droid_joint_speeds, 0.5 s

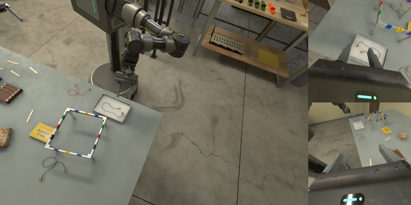R joints 79 39 -54 96 -63 33 -122, 538 -94 1074, -10 90 -42, 98 15 11, 110. L joints -62 85 73 137 -84 -35 -23, 402 569 942, 60 34 -73, 49 -87 0, 50. Torso joints 654. Base. Camera 709 887 1636, -47 -21 -85, -61 78 14

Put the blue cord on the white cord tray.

[0.00, 0.00, 0.00, 0.00, 0.00, 0.00, 0.00, 0.00, 0.01, 0.00, 0.00, 0.00, 0.00, 0.00, 0.00, 0.54, 0.000, 0.000, 0.000, 0.000]
